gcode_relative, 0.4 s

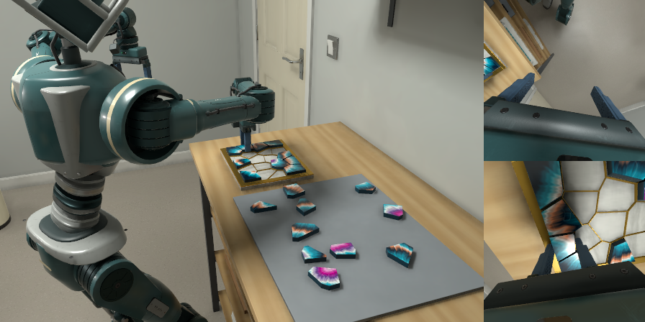R 556 -50 34, 0 0 -100, -57 -82 0, 41. L 354 254 258, 0 0 -100, -23 97 0, 110. Base. Camera -420 -891 619, 67 59 -45, 65 -76 -4

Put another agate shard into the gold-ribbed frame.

T1 G91 G1 X0.3 Y-0.1 Z2.5 A0.0 B0.0 C0.0 S56.3
